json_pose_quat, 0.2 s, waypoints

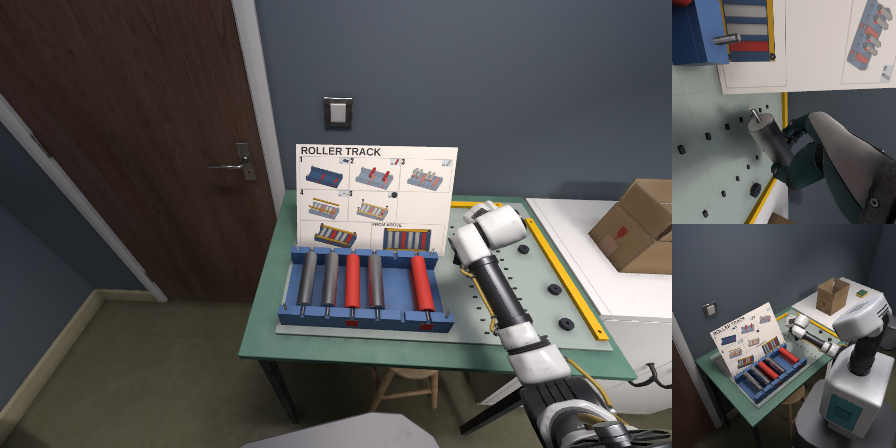R 497 -523 101, 7 -69 -72, 99 15 -6, 29, tips 15 27 124, 24 70 125, 6 71 125, -10 42 57, -22 42 52. Base. Camera 71 -23 653, 69 -14 -71, -20 -98 0
{"arm": {"position": [0.497, -0.523, 0.101], "rotation": [0.266, 0.595, 0.711, -0.263], "gripper": 0.029, "thumb": [0.015, 0.027, 0.124], "index": [0.024, 0.070, 0.125], "middle": [0.006, 0.071, 0.125], "ring": [-0.010, 0.042, 0.057], "little": [-0.022, 0.042, 0.052]}, "base": [0.000, 0.000, 0.000]}

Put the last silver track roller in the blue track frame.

{"arm": {"position": [0.485, -0.481, 0.115], "rotation": [0.293, 0.534, 0.759, -0.231], "gripper": 0.015, "thumb": [0.018, 0.057, 0.111], "index": [0.022, 0.053, 0.120], "middle": [0.006, 0.055, 0.119], "ring": [-0.011, 0.042, 0.056], "little": [-0.022, 0.042, 0.051]}}
